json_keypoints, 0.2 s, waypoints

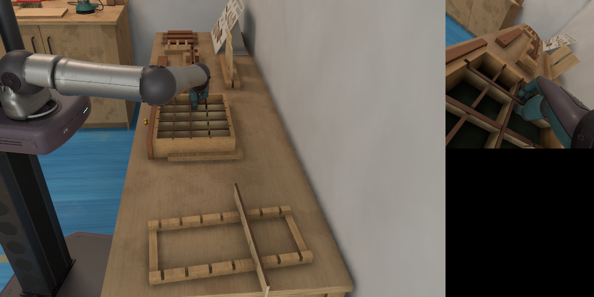R 416 459 45, -1 10 -99, -22 97 10, 1, tips 15 40 125, 24 56 125, 7 56 126, -9 40 60, -20 38 57. Base. Camera 669 -797 724, -9 82 -57, 99 13 2
{"arm": {"points": [417.1, 446.8, 164.4, 418.2, 449.2, 44.0, 413.7, 469.4, 46.1], "thumb": [15.0, 40.0, 124.8], "index": [24.1, 55.8, 125.0], "middle": [6.5, 55.7, 125.8], "ring": [-9.4, 39.8, 60.2], "little": [-20.1, 37.6, 56.6]}, "base": [0.0, 0.0, 0.000]}

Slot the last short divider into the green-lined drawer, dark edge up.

{"arm": {"points": [417.0, 446.8, 163.5, 417.9, 449.5, 43.1, 413.6, 468.9, 45.1], "thumb": [15.0, 39.0, 124.8], "index": [24.1, 56.8, 125.0], "middle": [6.5, 56.7, 125.8], "ring": [-9.5, 39.9, 60.4], "little": [-19.3, 37.7, 56.8]}, "base": [-0.1, 0.0, 0.000]}
